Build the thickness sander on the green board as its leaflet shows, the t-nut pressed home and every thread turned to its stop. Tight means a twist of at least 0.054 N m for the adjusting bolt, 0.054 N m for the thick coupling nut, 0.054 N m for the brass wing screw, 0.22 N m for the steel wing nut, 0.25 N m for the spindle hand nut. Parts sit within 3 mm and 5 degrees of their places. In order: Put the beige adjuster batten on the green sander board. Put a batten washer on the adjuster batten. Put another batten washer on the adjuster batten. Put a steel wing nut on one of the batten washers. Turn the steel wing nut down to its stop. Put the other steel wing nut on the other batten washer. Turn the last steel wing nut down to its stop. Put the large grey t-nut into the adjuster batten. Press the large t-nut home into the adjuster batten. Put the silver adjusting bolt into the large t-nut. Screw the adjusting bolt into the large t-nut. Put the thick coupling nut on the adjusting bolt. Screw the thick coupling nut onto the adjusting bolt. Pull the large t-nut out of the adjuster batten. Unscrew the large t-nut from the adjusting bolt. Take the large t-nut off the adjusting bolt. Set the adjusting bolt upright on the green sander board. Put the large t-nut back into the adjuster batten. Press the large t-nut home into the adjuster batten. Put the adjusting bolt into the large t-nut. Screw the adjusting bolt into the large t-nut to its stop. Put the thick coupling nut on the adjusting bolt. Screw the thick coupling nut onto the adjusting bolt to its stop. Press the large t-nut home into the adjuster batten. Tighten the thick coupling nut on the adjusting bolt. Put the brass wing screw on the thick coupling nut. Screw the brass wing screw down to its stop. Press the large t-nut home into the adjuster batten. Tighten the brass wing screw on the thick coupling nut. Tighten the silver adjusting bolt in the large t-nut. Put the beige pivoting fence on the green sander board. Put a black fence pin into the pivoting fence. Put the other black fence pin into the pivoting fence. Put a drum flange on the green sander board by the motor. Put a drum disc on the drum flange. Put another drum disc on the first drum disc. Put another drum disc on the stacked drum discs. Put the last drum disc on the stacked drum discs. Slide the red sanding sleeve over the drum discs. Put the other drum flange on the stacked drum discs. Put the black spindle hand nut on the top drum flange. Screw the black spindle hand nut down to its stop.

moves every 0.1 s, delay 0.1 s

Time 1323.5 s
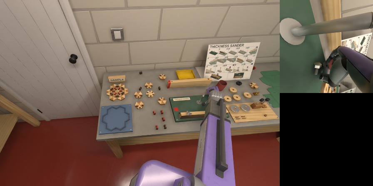C552 R636700396565576509487500599001t518532603i518562605m507534583r492530575l483531567e598652343

Rm500499496r500499496l501499496
Rt499502499i501494497m500499496r500499496l501500497
Rm500499496r500499496l501500497
R500499500m500499496r500499496
R500498500
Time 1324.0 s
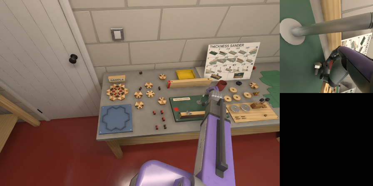C552 R636700396565576509486500599000t518532604i518563605m507532577r492529570l484530561e598652343

R500495500m500500497r500500496l500501499
R501493499
R500494499
R500497499m500501498r500500497l500500499
R500498499
